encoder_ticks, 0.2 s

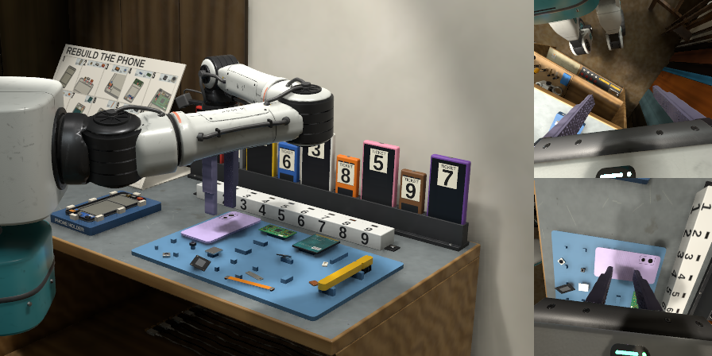R joints 99 69 -95 101 -86 92 -18, 446 -382 65, 0 0 -100, 76 -64 0, 44. L joints 116 45 -88 121 -64 97 -102, 337 159 181, 0 0 -100, 0 100 0, 128. Torso joints 265. Camera -1168 -424 639, 95 -3 -31, -3 -100 1
3177,2832,963,3192,1069,3098,1840,44,3366,2560,1045,3428,1324,3154,892,128,265

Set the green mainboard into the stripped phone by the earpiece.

3173,2891,971,3155,1056,3112,1744,44,3367,2559,1045,3428,1323,3154,893,128,265
